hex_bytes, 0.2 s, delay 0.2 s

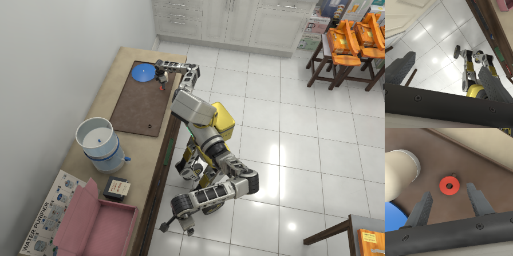R -219 1537 1365, 0 100 0, 45 0 -89, 60. L -24 1083 245, 0 100 0, -49 0 87, 110. Base. Camera 1591, 1 85 53, 100 -1 0

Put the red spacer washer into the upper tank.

804802895800800800743800800800800800800000800800800
